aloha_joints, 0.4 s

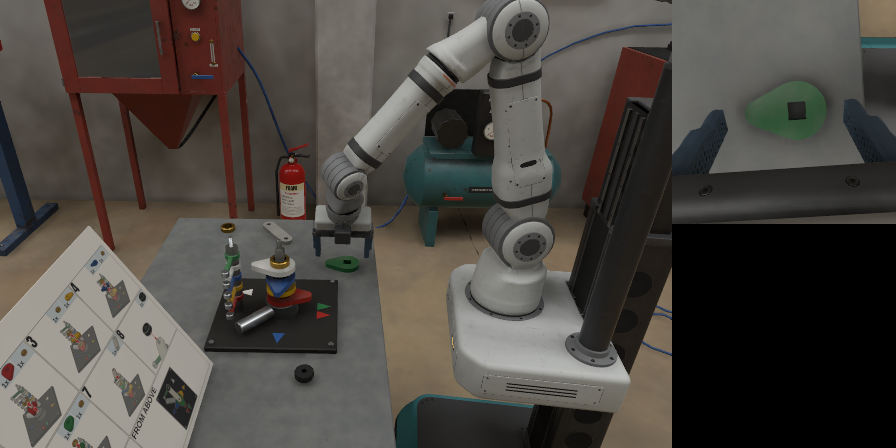R joints -14 7 132 -29 47 119, 416 4 863, 4 -36 -93, -99 -10 0, 94. Torso joints 366. Camera 314 931 1434, 11 -87 -48, -99 -13 1
[-0.237, 0.126, 2.310, -0.507, 0.820, 2.078, 0.85, 0.366]

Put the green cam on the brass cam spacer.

[-0.231, 0.140, 2.318, -0.521, 0.799, 2.091, 0.85, 0.366]
